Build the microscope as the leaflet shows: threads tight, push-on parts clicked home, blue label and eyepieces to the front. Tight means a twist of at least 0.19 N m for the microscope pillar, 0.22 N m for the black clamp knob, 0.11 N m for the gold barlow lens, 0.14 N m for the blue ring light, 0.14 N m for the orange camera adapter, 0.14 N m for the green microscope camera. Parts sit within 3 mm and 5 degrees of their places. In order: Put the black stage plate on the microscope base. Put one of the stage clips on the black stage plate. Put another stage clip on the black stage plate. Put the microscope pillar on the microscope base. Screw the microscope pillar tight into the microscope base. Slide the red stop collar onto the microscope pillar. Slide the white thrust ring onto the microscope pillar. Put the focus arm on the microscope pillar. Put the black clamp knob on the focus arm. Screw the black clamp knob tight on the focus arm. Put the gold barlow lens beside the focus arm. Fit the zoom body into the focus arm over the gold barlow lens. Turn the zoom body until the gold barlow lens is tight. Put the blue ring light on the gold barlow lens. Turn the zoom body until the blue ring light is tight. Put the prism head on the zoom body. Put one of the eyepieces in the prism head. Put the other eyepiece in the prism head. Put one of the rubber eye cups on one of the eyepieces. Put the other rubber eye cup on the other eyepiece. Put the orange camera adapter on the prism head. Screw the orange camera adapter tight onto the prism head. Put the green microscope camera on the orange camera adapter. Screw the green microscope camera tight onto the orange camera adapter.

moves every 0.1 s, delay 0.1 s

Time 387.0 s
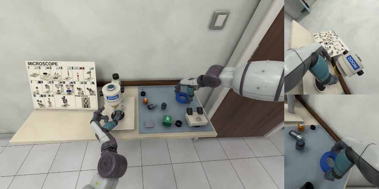C543 R563639392500600500454500589082t522506654i533609655m509609654e646544288 L457622348525504597597501475044t522487653i521398655m509446592e424657192 E497543

hold
R500499500
hold
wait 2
Lt500503501i501496501m499500506
Lt499511502i505488502m498498525
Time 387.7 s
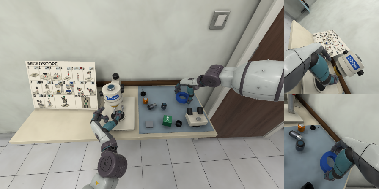C543 R563639392500600500454500589082t522506654i533609655m509609654e646544288 L457622348525504597597501475044t522487653i521398655m509446592e424657192 E497543

Lt500520500i506478500m498473550
Lt500522498i508482499m501433552
Lt500516497i508487497m502437532
Lm502454509
Li503496499m501480500
